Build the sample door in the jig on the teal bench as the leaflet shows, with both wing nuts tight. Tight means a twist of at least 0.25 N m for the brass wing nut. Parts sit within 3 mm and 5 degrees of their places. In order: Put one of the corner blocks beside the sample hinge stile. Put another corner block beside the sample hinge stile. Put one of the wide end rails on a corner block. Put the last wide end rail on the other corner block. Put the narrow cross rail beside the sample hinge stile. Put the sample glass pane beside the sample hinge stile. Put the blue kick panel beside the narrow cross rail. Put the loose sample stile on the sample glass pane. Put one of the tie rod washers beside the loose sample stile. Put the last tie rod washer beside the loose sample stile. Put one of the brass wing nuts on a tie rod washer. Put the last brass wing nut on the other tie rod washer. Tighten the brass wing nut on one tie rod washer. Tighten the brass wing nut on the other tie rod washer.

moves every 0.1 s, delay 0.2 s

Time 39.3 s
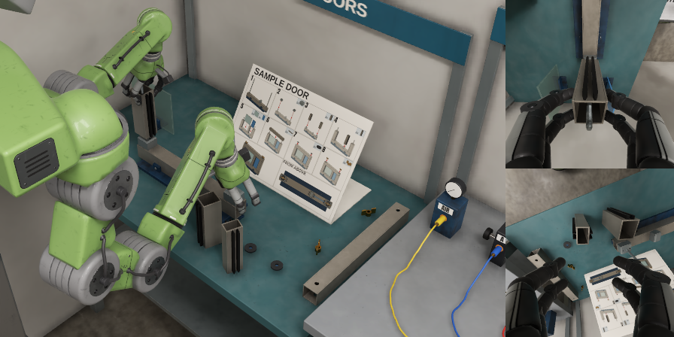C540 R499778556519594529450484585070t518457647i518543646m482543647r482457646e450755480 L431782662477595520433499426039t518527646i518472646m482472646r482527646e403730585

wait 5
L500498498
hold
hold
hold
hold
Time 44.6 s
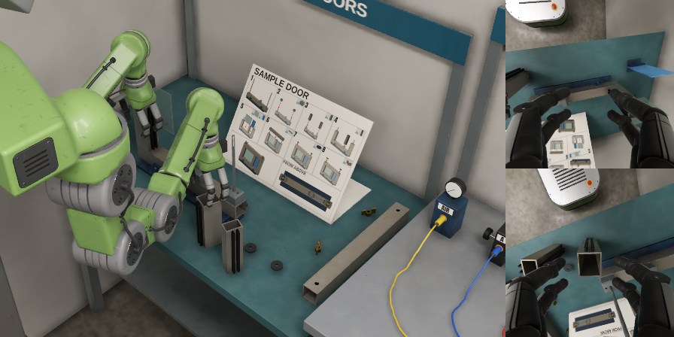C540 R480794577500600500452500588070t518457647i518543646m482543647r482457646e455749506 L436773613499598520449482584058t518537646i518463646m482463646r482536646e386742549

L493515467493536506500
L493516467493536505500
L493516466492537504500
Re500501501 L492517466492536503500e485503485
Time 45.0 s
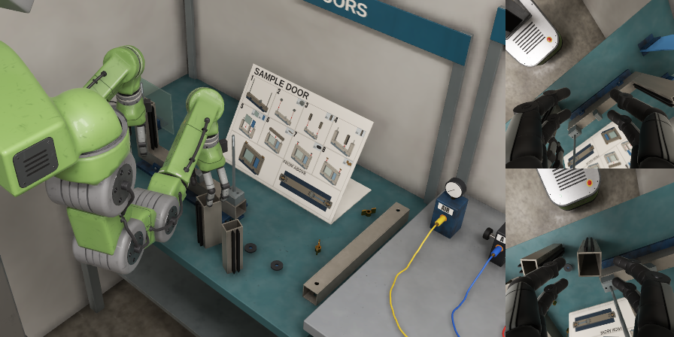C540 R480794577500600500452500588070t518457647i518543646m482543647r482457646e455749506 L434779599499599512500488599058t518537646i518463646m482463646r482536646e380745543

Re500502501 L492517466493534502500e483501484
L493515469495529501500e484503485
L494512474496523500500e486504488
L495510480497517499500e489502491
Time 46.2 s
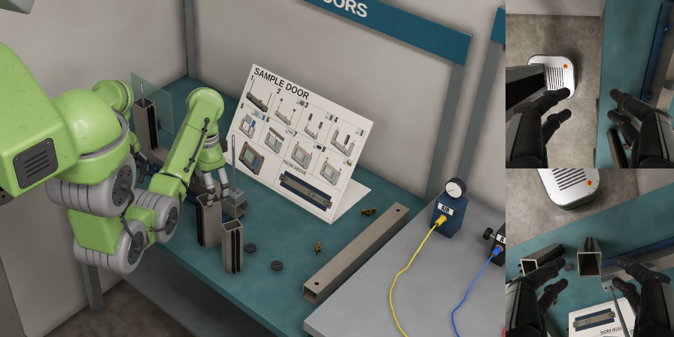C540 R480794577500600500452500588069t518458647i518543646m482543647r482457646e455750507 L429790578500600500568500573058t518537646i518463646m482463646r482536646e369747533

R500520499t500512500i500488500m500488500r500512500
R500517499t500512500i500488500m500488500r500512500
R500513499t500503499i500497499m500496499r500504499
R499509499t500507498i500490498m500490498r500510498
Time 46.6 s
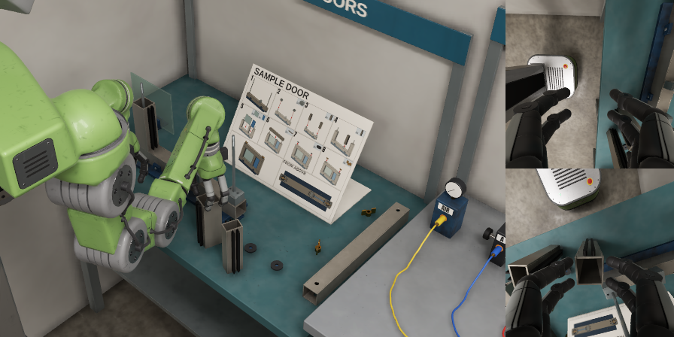C540 R481803578500600500452500588041t518472647i518529647m482529647r482472647e455753506 L429790578500600499568500573058t518537646i518463646m482463646r482536646e369747533

Rt500513496i500481495m500482495r500518495
R499502499t500517495i500477493m500478493r500522493
Rt500516495r500522493
hold
hold
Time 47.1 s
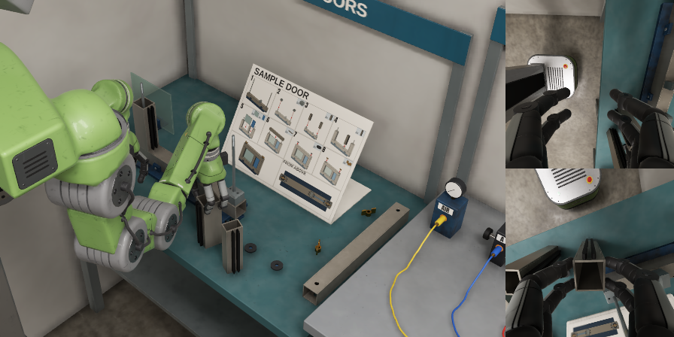C540 R480804578500600500452500588038t518473646i518527646m482527646r482473646e455754506 L429790578500600500568500573058t518537646i518463646m482463646r482536646e369747533

R499500499
R499491499500502500500
R499480500500505500500
R498465504500510500500
R496456507500514500500
R495451511500517500500
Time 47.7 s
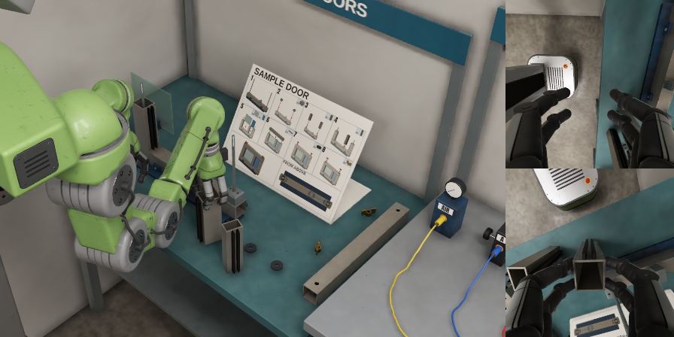C540 R480797578500600500459500591038t518473646i518527646m482527646r482473646e455751507 L429790578500600499568500573058t518537646i518463646m482463646r482536646e369747533

R495453514500519500500
R495456517500519500500
R495458518500519500500
R495460518500519500500
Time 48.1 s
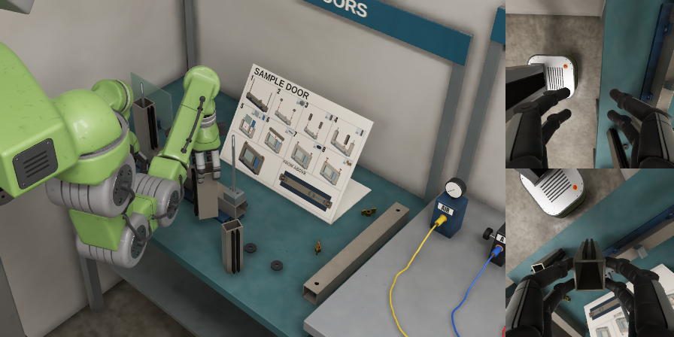C540 R478778584500600500484500599038t518473646i518527646m482527646r482473646e456741514 L429790578500600500568500573058t518537646i518463646m482463646r482536646e369747533

R495462518500518500500
R495462519500518500500
R496463520501519500500
R497462520501519500500
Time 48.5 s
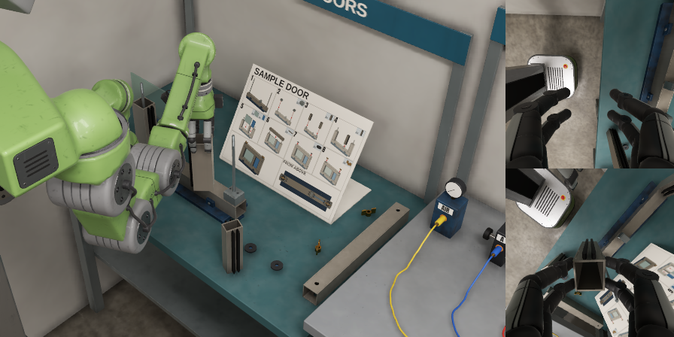C540 R476763592500600499511501599038t518473646i518527646m482527646r482473646e457728523 L429790578500600500568500573058t518537646i518463646m482463646r482536646e369747533

R499462519501518500500
R502461519501518500500
R505462518501518500500
R511462515501518500500
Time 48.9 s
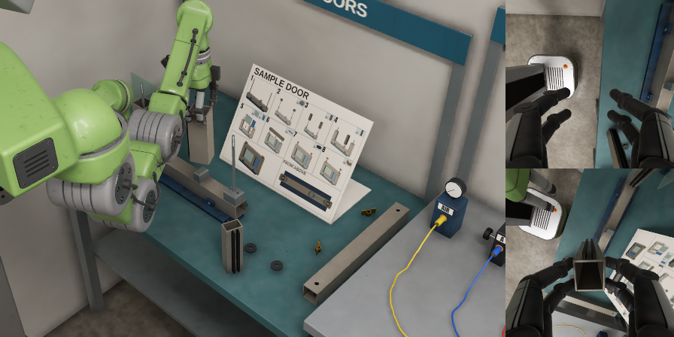C540 R476748601500600500537500593038t518473646i518527646m482527646r482473646e458713532 L429790578500600500568500573058t518537646i518463646m482463646r482536646e369747533

R519464510501517500500
R528471502501516500500
R534480494501515500500
R534490489501512500500
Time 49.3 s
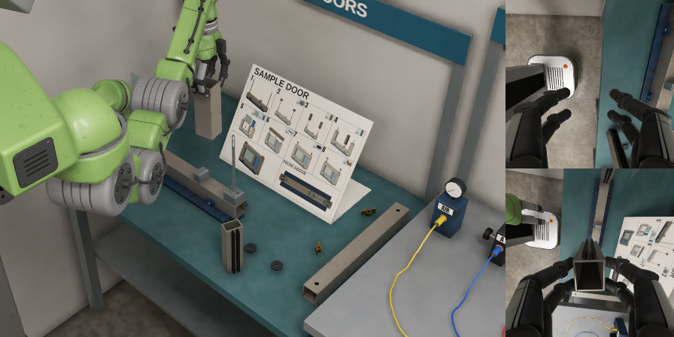C540 R485733606500600500561500579038t518473646i518527646m482527646r482473646e463699537 L428790578500600499568500573058t518537646i518463646m482463646r482536646e369747533

R528500487501507500500
R517513490
R507524494
R501537498
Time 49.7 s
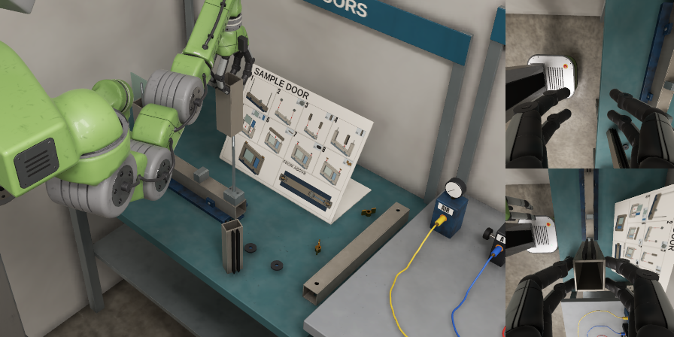C540 R495734603500600501568500573038t518473646i518527646m482527646r482473646e469700535 L429790578500600499568500573058t518537646i518463646m482463646r482536646e369747533

R500546499
R499552499
R499553498
R499553497500500500500
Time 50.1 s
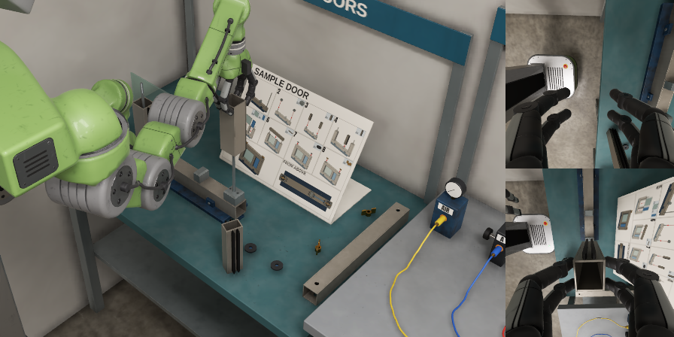C540 R496755603500600500568500573038t518473646i518527646m482527646r482473646e469716535 L429790578500600499568500573058t518537646i518463646m482463646r482536646e369747533

R500549498
R500541498
R499533499
R499523499
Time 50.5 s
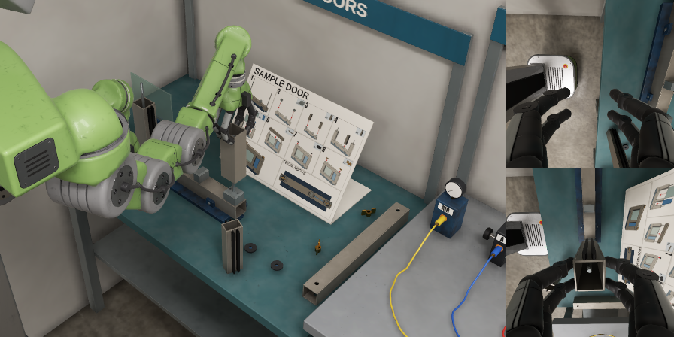C540 R496775602500600500568500573038t518473646i518527646m482527646r482473646e468729533 L429790578500600499568500573058t518537646i518463646m482463646r482536646e369747533

R499515499
R500506498
R500501498
hold
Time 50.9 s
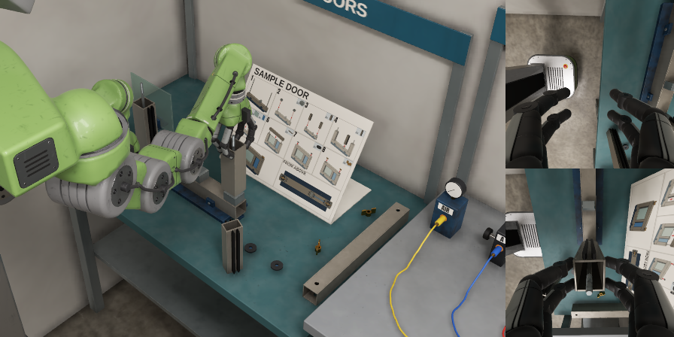C540 R496781602500600500568500573038t518473646i518527646m482527646r482473646e467732532 L429790578500600499568500573058t518537646i518463646m482463646r482536646e369747533

hold
hold
hold
R499498498
R499497498
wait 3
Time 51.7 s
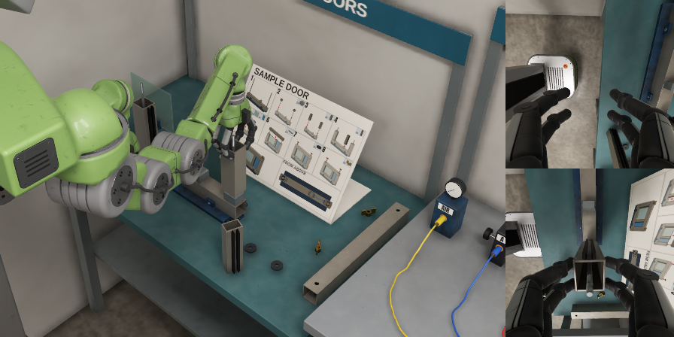C540 R496781602500600500568500573038t518473646i518527646m482527646r482473646e467733532 L429790578500600499568500573058t518537646i518463646m482463646r482536646e369747533

hold
R500500498
R500501498
R500502499
R500503499
R499503498
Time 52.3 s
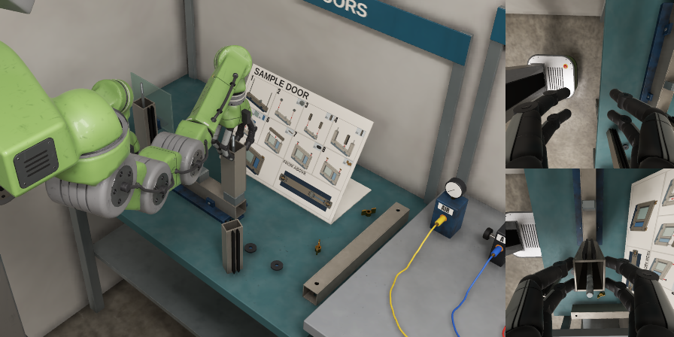C540 R496782602500600500568500573038t518473646i518527646m482527646r482473646e467733532 L429790578500600499568500573058t518537646i518463646m482463646r482536646e369747533

R499503498
R500503499
R500503499
R500503498501501500500
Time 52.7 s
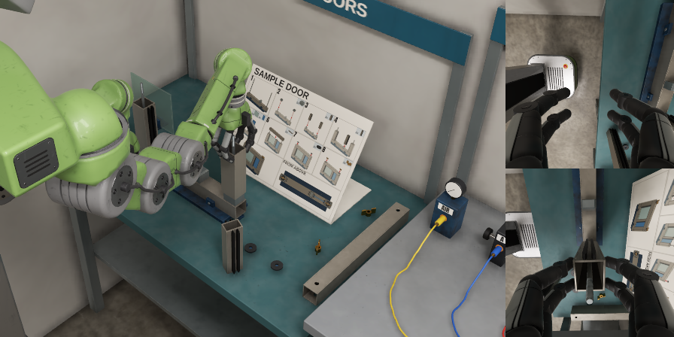C540 R496784602500600500568500574038t518473646i518527646m482527646r482473646e467733531 L429790578500600499568500573058t518537646i518463646m482463646r482536646e369747533

R500502498
hold
hold
hold
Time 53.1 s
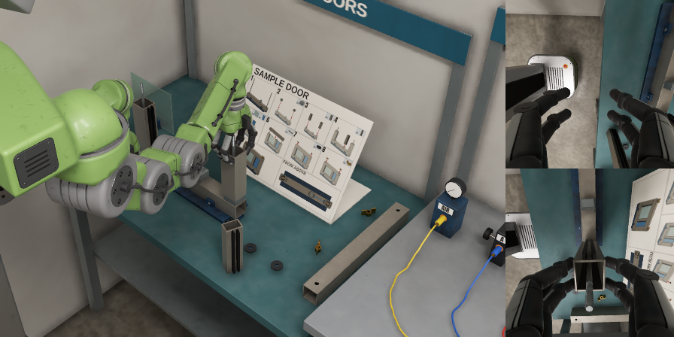C540 R496785602500600501568499573038t518473646i518527646m482527646r482473646e467734531 L429790578500600499568500573058t518537646i518463646m482463646r482536646e369747533

R499504499
R499509499
R499511498
R500508498
hold
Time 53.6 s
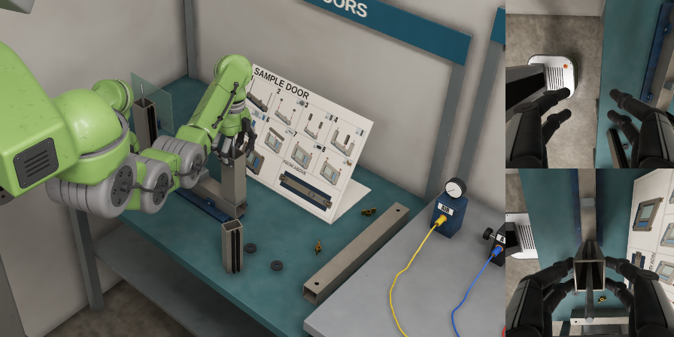C540 R496789602500600501568500573038t518473646i518527646m482527646r482473646e467735531 L429790578500600499568500573058t518537646i518463646m482463646r482536646e369747533

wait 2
Rt500508498i500489497m500489497r500511497
R499498499t500499500i500499500m500499500r500501500
Ri500501500m500501500r500499500
R500497499t500499500i500501500m500501500r500499500
R500488498t500499500i500502500m500502500r500498500
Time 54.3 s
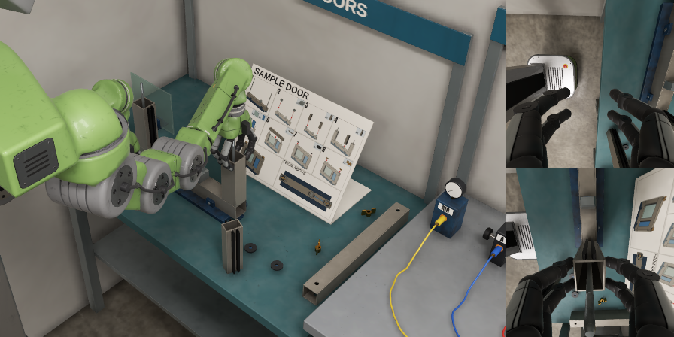C540 R496790602500600501568499573042t518471646i518529646m482529646r482471646e467735530 L429790578500600499568500573058t518537646i518463646m482463646r482536646e369747533

R500476498500498500500t500498500i500502500m500502500r500498500
R499464498501493500500t500493500i500507500m500507500r500493500
R498458496501487499500
R497456492502483498500
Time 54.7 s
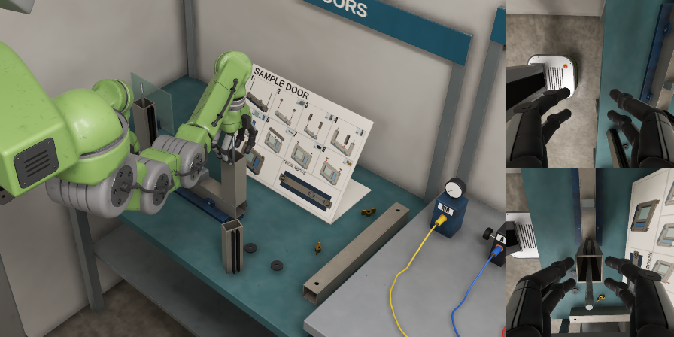C540 R496779602500600502563498577051t518466646i518533646m482533646r482467646e467734531 L429790578500600499568500573058t518537646i518463646m482463646r482536646e369747533

R495460487503482497500t500498500
R494471477503482497500
R495483469503482497500
R496497462502482497500
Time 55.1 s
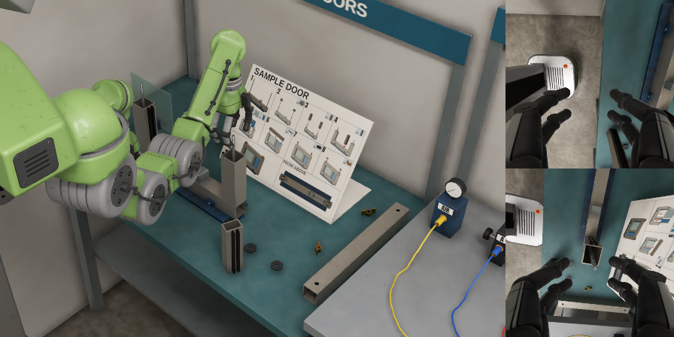C540 R494765596504600508542491591057t518463646i518536646m482536646r482464646e466733527 L429790578500600499568500573058t518537646i518463646m482463646r482536646e369747533

R498506460501481497500
R499512460499480498500
R500515461498480498500
R501519463497480499500
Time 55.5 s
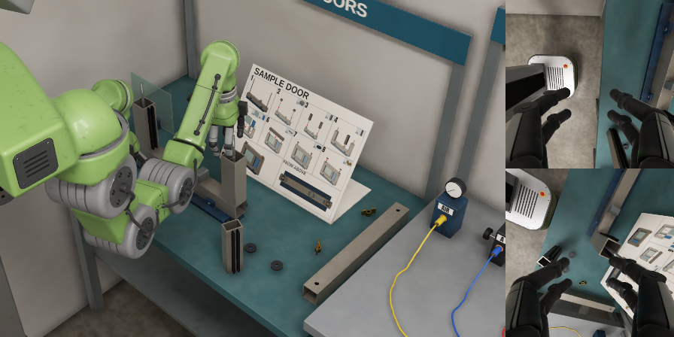C540 R493767580505599511515488598057t518463646i518536646m482536646r482464646e462740513 L429789578500600499568500573058t518537646i518463646m482463646r482536646e369747533

R502521464495481500500
R502524466494481500500
R502526467494481501500
R502528469494481501500
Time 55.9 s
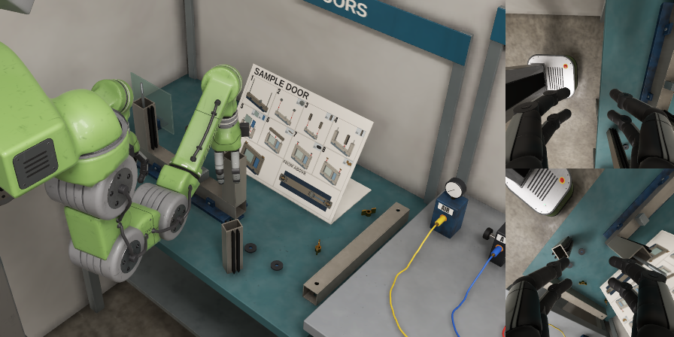C540 R494774568504600508491492599057t518463646i518536646m482536646r482464646e459745501 L429790578500600499568500573058t518537646i518463646m482463646r482536646e369747533

R503530472494483501500
R503530477496485501500
R503528483497487501500
R502522490498491501500
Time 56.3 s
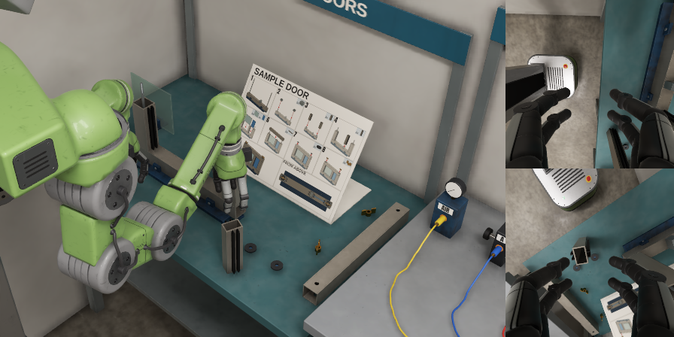C540 R495788555500600501464499593057t518463646i518536646m482536646r482464646e457750493 L429790578500600499568500573058t518537646i518463646m482463646r482536646e369747533

R501516495499494500500
R500508497
hold
R499499499500500500500
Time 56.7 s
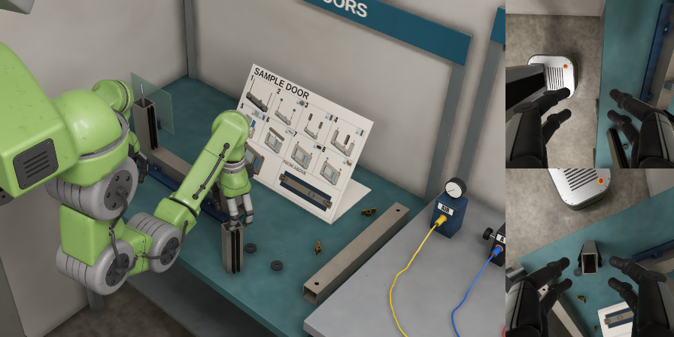C540 R495794554500600500457500590057t518463646i518536646m482536646r482464646e456753491 L429790578500600499568500573058t518537646i518463646m482463646r482536646e369747533

hold
R499501499t500503500i500497500m500497500r500502500
R500510499t500508500i500492500m500492500r500508500
R500518499t500512500i500488500m500488500r500512500
R500520499t500512500i500488500m500488500r500512500
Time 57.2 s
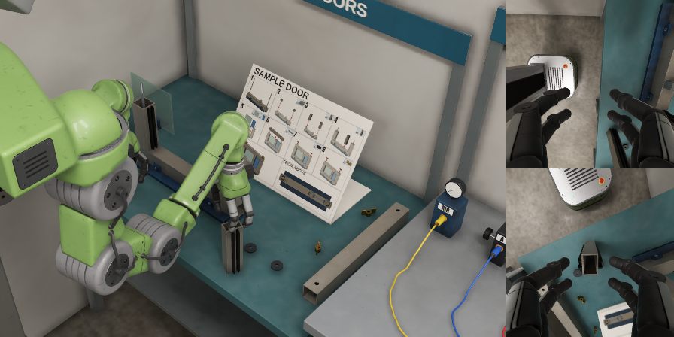C540 R495796553500600500457500590051t518466646i518534646m482534646r482466646e456754491 L429790578500600500568500573058t518537646i518463646m482463646r482536646e369747533

R499517499t500512500i500489500m500488500r500511500
R499513499t500502500i500499500m500499500r500501500
R499509499501499500500t500504498i500493498m500493498r500507498
Rt500510496i500484495m500485495r500514495
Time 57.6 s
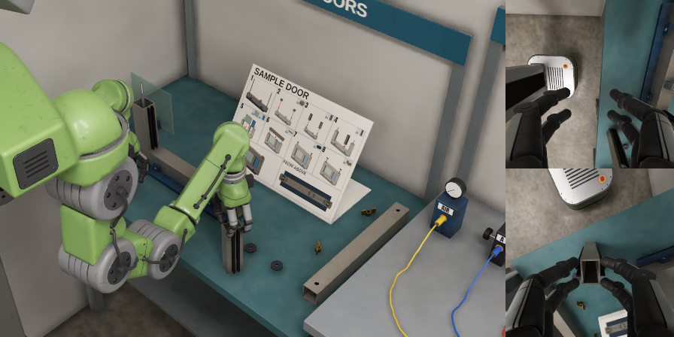C540 R495803553500600499457500590028t518479647i518523647m482522647r482478646e456758490 L429790578500600500568500573058t518537646i518463646m482463646r482536646e369747533

R500501499t500515494i500477491m500477491r500522491
Rm500479492r500521492
Ri500479492m500480492
hold
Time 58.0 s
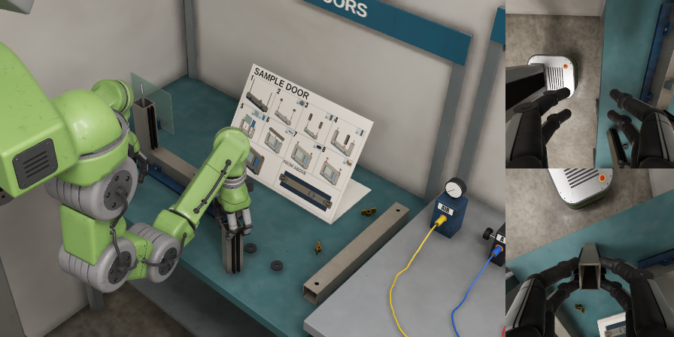C540 R495804553500600500456500590024t518480645i518521646m482520645r482480645e456758489 L429790578500600499568500573058t518537646i518463646m482463646r482536646e369747533

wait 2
R499498499
R499490498
R498481496
R495473489
R490472480
R488475475
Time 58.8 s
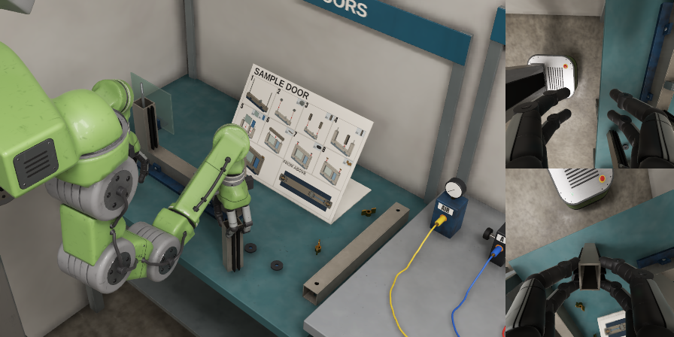C540 R495798551500600500456500590024t518480645i518521646m482520645r482480645e455756488 L429790578500600499568500573058t518537646i518463646m482463646r482536646e369747533

R489481475
R492488481
R495493487
R497496493
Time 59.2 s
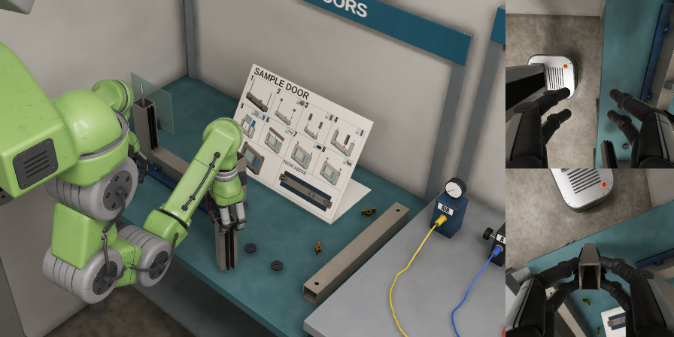C540 R491790543500600501456499590024t518480645i518521646m482520645r482480645e451753481 L429789578500600499568500573058t518537646i518463646m482463646r482536646e369747533

hold
hold
hold
hold
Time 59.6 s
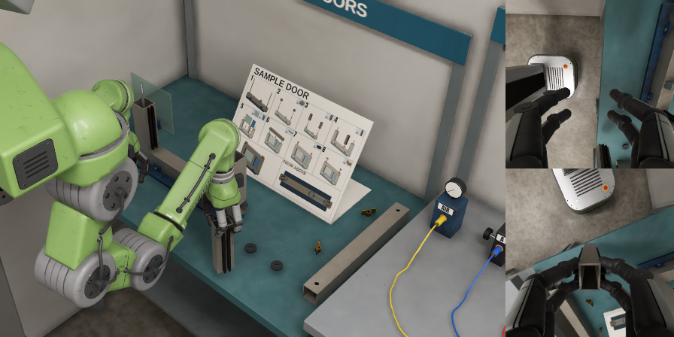C540 R490789541500600500456500590024t518480645i518521646m482520645r482480645e450752480 L429790578500600499568500573058t518537646i518463646m482463646r482536646e369747533

hold
hold
R499500500
hold
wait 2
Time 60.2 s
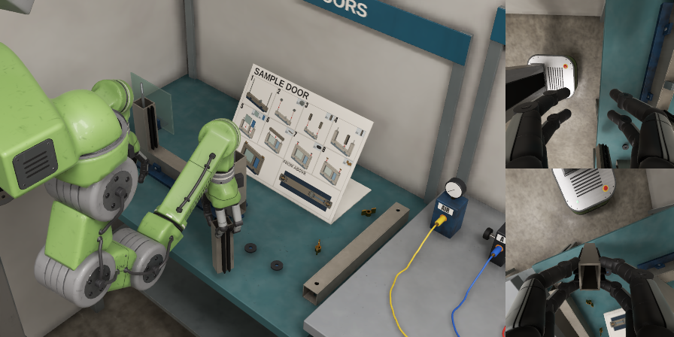C540 R490789541500600500456500590024t518480645i518521646m482520645r482480645e450753480 L429790578500600499568500573058t518537646i518463646m482463646r482536646e369747533

B501502500
B503510500
B507521500
R498499502 B511532500
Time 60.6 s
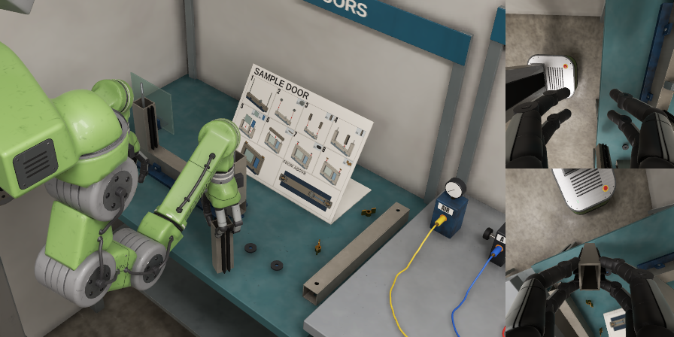C540 R489789542499600501456499590024t518480645i518521646m482520645r482480645e449753481 L428789579500600500568500573058t518537646i518463646m482463646r482536646e369747535

B514541500
B516550500
B518556500
B520561500
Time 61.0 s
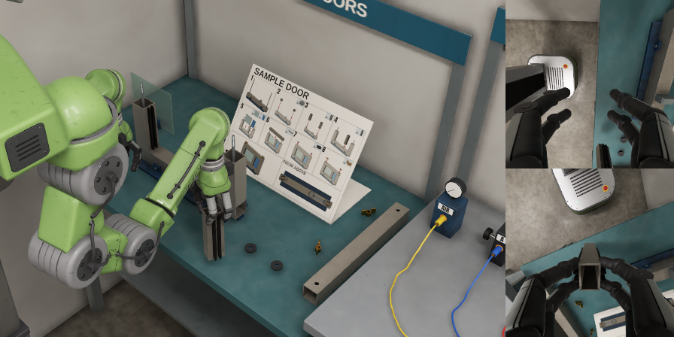C540 R479789560500600500456500590024t518480645i518521646m482520645r482480645e441753496 L418790597500600500568500573058t518537646i518463646m482463646r482536646e361747549

B521562500
B521562500
B520560500
B518556500
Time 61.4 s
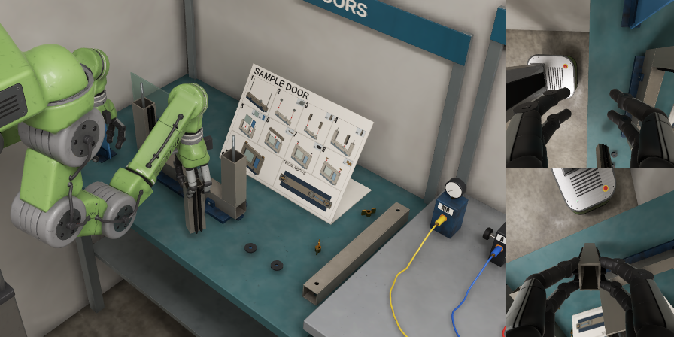C540 R468789581500600500456500590024t518480645i518521646m482520645r482480645e429753520 L407790618500600499568500573058t518537646i518463646m482463646r482536646e348747573

B516550500
B514543500
B511533500
B508522500
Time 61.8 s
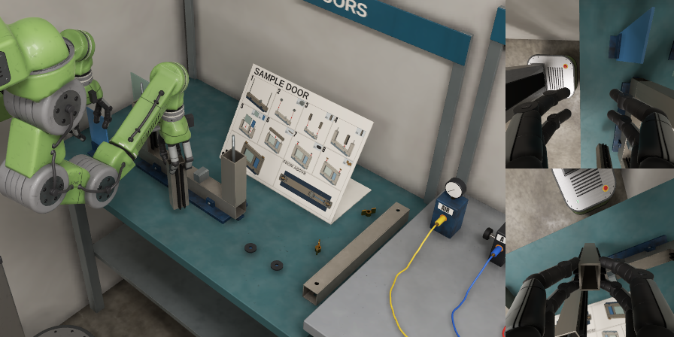C540 R457789601500600500456500590024t518480645i518521646m482520645r482480645e418753539 L396790638500600499568500573058t518537646i518463646m482463646r482536646e337747593

B504511500
hold
hold
hold
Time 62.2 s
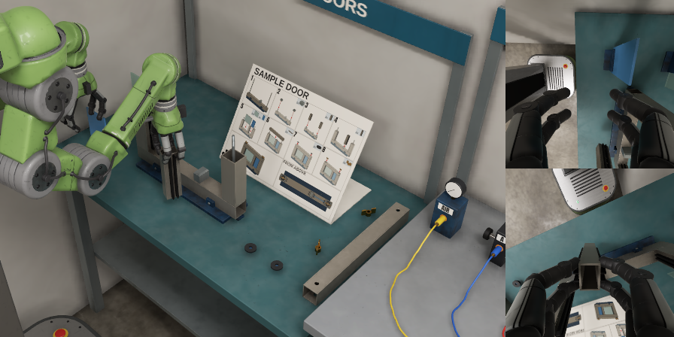C540 R454790606500600500456500590024t518480645i518521646m482520645r482480645e414753545 L393790643500600499568500573058t518537646i518463646m482463646r482536646e334747599

hold
hold
R501492506500497500500
R506484510500494500500
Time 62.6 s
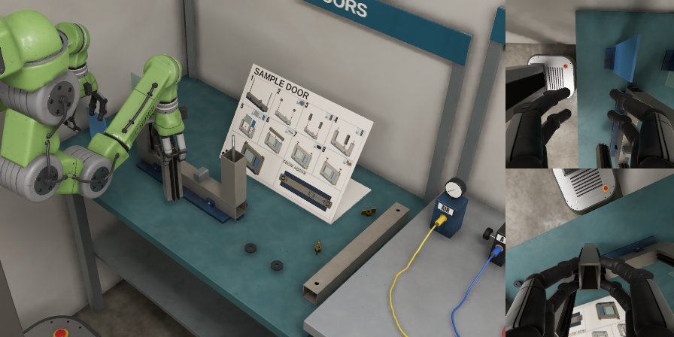C540 R454789606500600500456500590024t518480645i518521646m482520645r482480645e415753545 L393790643500600500568500573058t518537646i518463646m482463646r482536646e334747598

R511474515500491500500
R514469519500488500500
R518469522500485500500
R522474524500485500500
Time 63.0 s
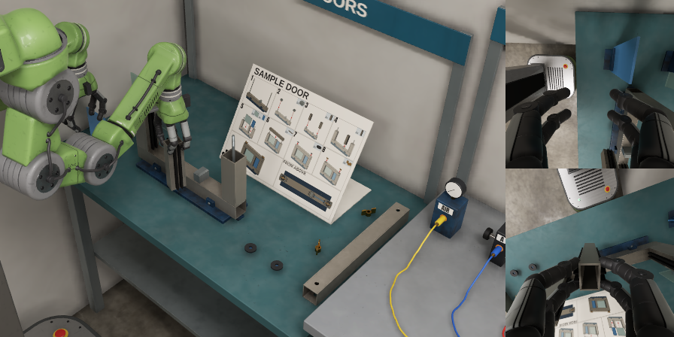C540 R459779613499600500443500582024t518480645i518521646m482520645r482480645e419745552 L393789643500600500568500573058t518537646i518463646m482463646r482536646e334747599

R525485523500486499500
R525495521500488499500
R520507515501491500500
R513514509501494500500
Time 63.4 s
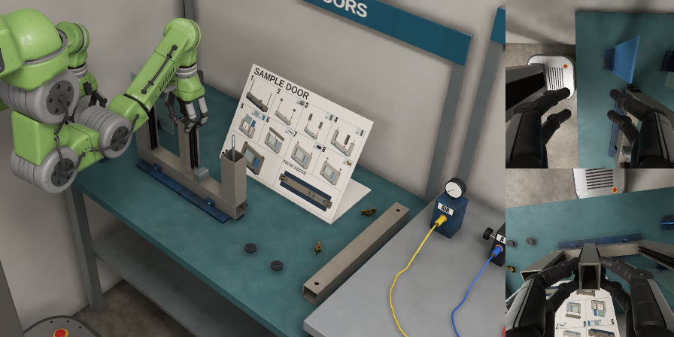C540 R470774623499600498428501570024t518480645i518520646m482520645r482480645e427737562 L393790643500600500568500573058t518537646i518463646m482463646r482536646e334747599

R506516503501497499500
R501512499
R499506498
R499502499
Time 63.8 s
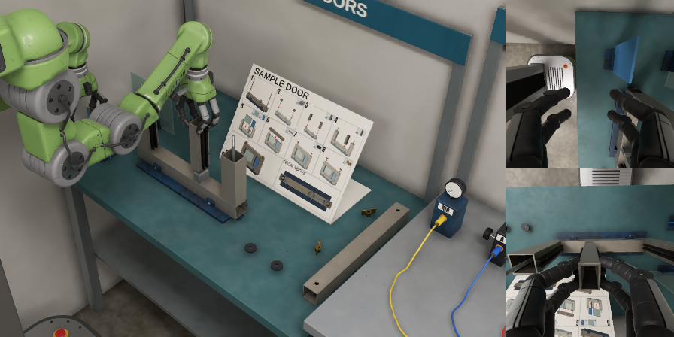C540 R472780624500600499426500567024t518480645i518520646m482520645r482480645e430740565 L393790643500600500568500573058t518537646i518463646m482463646r482536646e334747598

hold
hold
R499499499
R499500498
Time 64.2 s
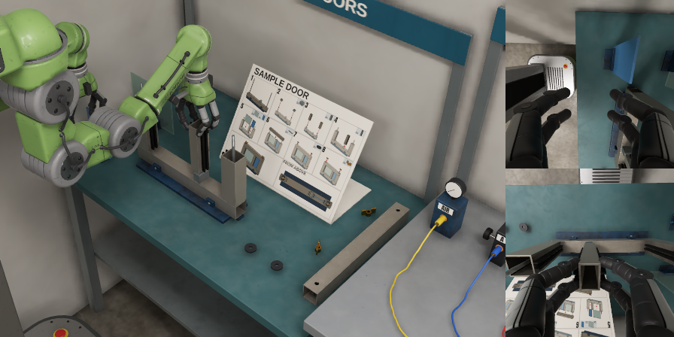C540 R472781624500600499426500567024t518480645i518520646m482520645r482480645e430741565 L393790643500600499568500573058t518537646i518463646m482463646r482536646e334747598

R500502498
R500503498e500499500
R500503499e500498500
R499503499e500500500
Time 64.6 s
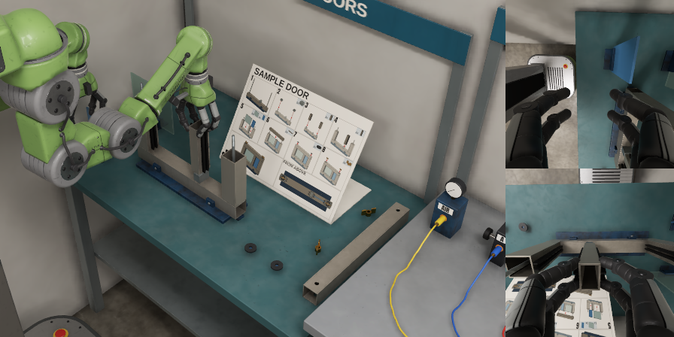C540 R473782624500600499426500567024t518480645i518520646m482520645r482480645e430741564 L393789643500600500568500573058t518537646i518463646m482463646r482536646e334747598

R499504499e500502501
R499504499e500502501
R499504499
R499503499
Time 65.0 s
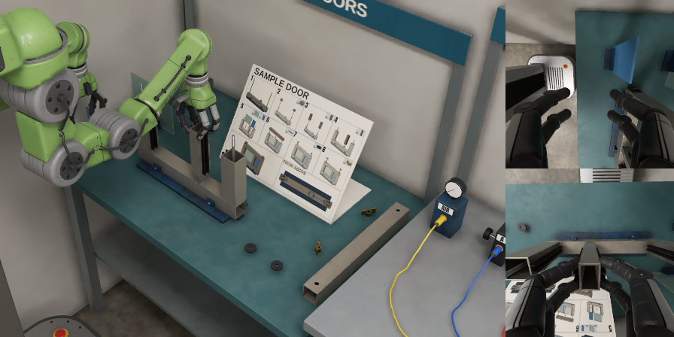C540 R473784624500600499426500567024t518480645i518520646m482520645r482480645e429742564 L393790643500600500568500573058t518537646i518463646m482463646r482536646e334747598

R499502499
R499502499
hold
hold
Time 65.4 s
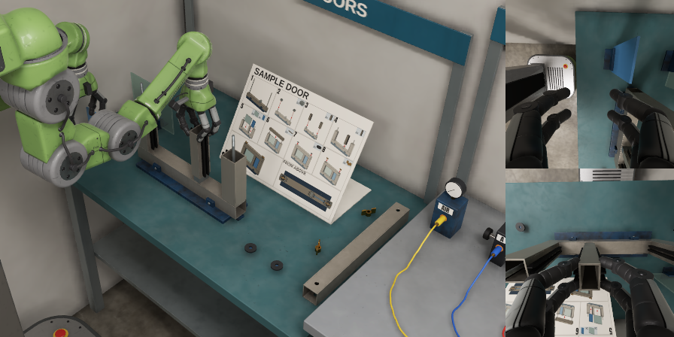C540 R472786624500600499426500567024t518480645i518520646m482520645r482480645e429743564 L393790643500600500568500573058t518537646i518463646m482463646r482536646e334747598

hold
R500504499500500501500
R500509498
R500510498
R500507499
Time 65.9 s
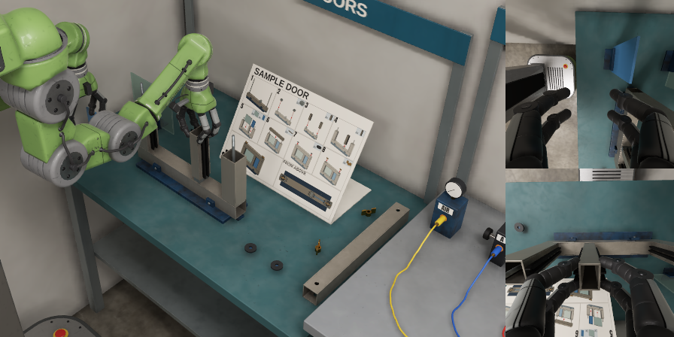C540 R473788624499600499426500567024t518480645i518520646m482520645r482480645e429744564 L393790643500600500568500573058t518537646i518463646m482463646r482536646e334747598

R499503499
hold
R499499499
hold
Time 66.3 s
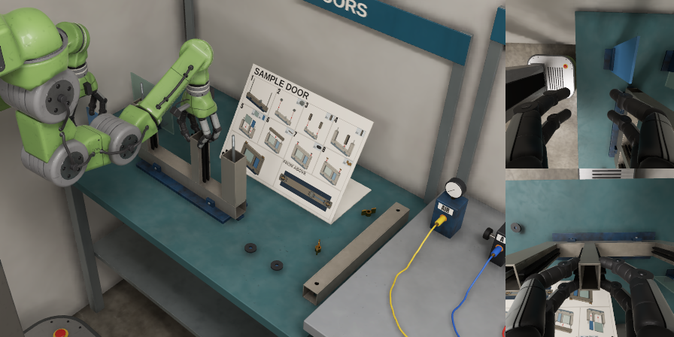C540 R473790624499600499426500567024t518480645i518520646m482520645r482480645e429745563 L393790643500600500568500573058t518537646i518463646m482463646r482536646e334747598

Rt500510497i500484495m500485495r500516495 L500499501t500497500i500503500m500503500r500497500
Rt500503499i500494499m500495499r500505499 L505498509t500492500i500508500m500508500r500492500
R499498499t500499500i500501500m500501500r500499500 L511498519t500488500i500512500m500512500r500488500
Rt500499500m500501500r500499500 L518497532t500488500i500512500m500512500r500488500
R500497500t500499500i500502500m500501500r500499500 L524496541501500499500t500498500i500503500m500503500r500497500
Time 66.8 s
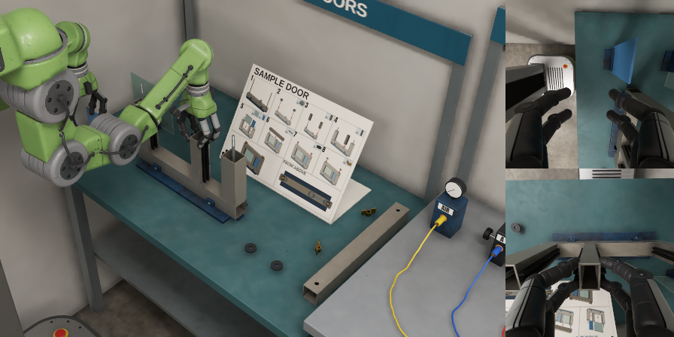C540 R473790624499600499426500567026t518479646i518521646m482521646r482479646e429745563 L395789646500600499568500573048t518531647i518468647m482468646r482532646e337747601

R500489500t500498500i500502500m500502500r500498500 L528495546t500493498i500510497m500510497r500490497
R501478500t500494500i500506500m500506500r500494500 L531496547502500499500t500497500i500504500m500504500r500497500
R507467499t500488500i500511500m500512500r500488500 L531499547t500495499i500507499m500507499r500493499
R515461499t500485500i500515500m500516500r500485500 L530501547t500501501i500498502m500498502r500502502
